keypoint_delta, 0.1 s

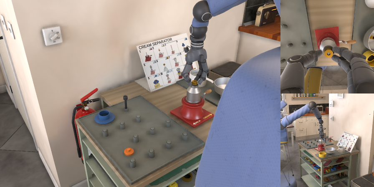R 254 631 1188, 0 100 0, 89 0 45, 30, tips 0 -27 176, 15 25 178, -15 25 178. Base. Camera 849, -1 51 86, 100 3 0

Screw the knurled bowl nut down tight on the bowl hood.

R501500499513500484486499518t500500500i500500500m500500500 B500500500
